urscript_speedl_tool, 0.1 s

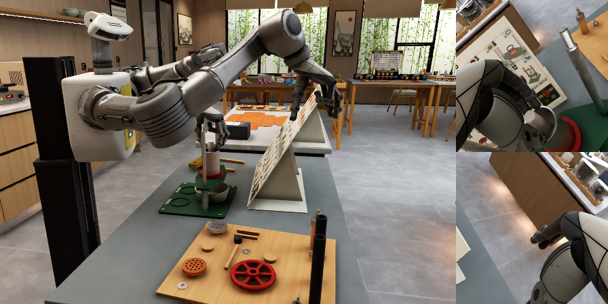R 222 160 867, 0 100 1, 95 0 31, 104, tips 9 -10 133, 26 112 135, 7 113 135, -11 44 71. L -58 292 1047, 3 100 -1, -98 3 19, 30, tips 15 -27 134, 26 -74 135, 7 -74 135, -11 -44 66. Base. Camera 492, 0 29 96, 100 1 0

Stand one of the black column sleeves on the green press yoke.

speedl(in_tool([0.000, 0.000, 0.000, 0.00, 0.00, 0.00]), a=5) # right
rq_move(0) # right
set_thumb([0.000, 0.000, 0.000]) # right
set_index([0.000, 0.000, 0.000]) # right
set_middle([0.000, 0.000, 0.000]) # right
set_ring([0.000, 0.000, 0.000]) # right
speedl(in_tool([0.000, 0.000, 0.000, 0.00, 0.00, 0.00]), a=5) # left
rq_move(186) # left
set_thumb([0.000, 0.000, 0.000]) # left
set_index([0.000, 0.000, 0.000]) # left
set_middle([0.000, 0.000, 0.000]) # left
set_ring([0.000, -0.003, 0.011]) # left
set_base([0.000, 0.000, 0.00])
